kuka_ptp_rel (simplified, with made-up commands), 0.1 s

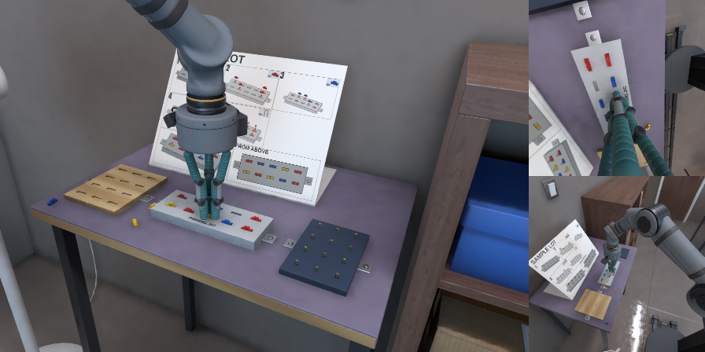R joints 1 29 60 74 -14 54 16, 617 -230 34, 0 0 -100, -86 -51 0, 8. Torso joints 773. Base. Camera 88 -580 441, 81 37 -46, 43 -90 4

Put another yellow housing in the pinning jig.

GRIP(5.8)
